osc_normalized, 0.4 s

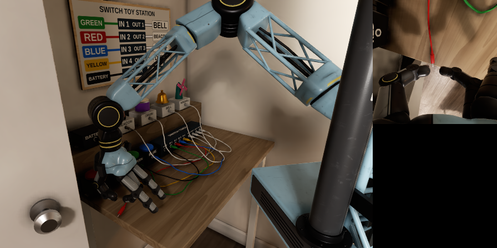R 282 594 54, -2 -5 -100, -44 -90 5, 19, tips 0 -23 158, 30 124 157, 0 20 160, -30 125 157. Base. Camera -346 504 528, 92 -17 -35, -18 -98 0

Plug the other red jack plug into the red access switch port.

[0.028, -0.011, -0.062, -0.001, -0.001, 0.060, 0.75, 0.000, 0.000, 0.000, 0.000, 0.000, 0.000, 0.000, 0.000, 0.000, 0.000, 0.000, 0.000, 0.000, 0.000, 0.000]
